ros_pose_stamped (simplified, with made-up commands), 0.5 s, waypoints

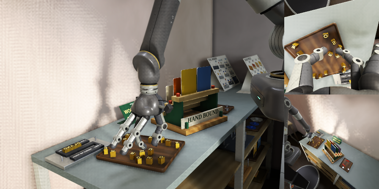R 492 7 960, 3 3 -100, 60 80 4, 26, tips 0 -26 175, 30 124 157, 0 23 178, -30 125 157. Base. Camera 293 763 1297, 27 -94 -21, -96 -26 -5
pose: {position: {x: 0.4916, y: 0.0070, z: 0.9596}, orientation: {x: 0.316, y: 0.948, z: 0.020, w: 0.011}}
gripper: {position: 0.0255}
thumb: {thumb_x: 0.0000, thumb_y: -0.0259, thumb_z: 0.1754}
index: {index_x: 0.0303, index_y: 0.1245, index_z: 0.1570}
middle: {middle_x: 0.0000, middle_y: 0.0229, middle_z: 0.1776}
ring: {ring_x: -0.0303, ring_y: 0.1250, ring_z: 0.1565}
base: {forward: 0.0000, left: 0.0000, turn_left: 0.000}

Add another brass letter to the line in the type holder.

pose: {position: {x: 0.4493, y: 0.0139, z: 0.9413}, orientation: {x: 0.233, y: 0.972, z: 0.019, w: 0.004}}
gripper: {position: 0.0249}
thumb: {thumb_x: 0.0000, thumb_y: -0.0262, thumb_z: 0.1753}
index: {index_x: 0.0303, index_y: 0.1246, index_z: 0.1569}
middle: {middle_x: 0.0000, middle_y: 0.0225, middle_z: 0.1772}
ring: {ring_x: -0.0303, ring_y: 0.1258, ring_z: 0.1561}
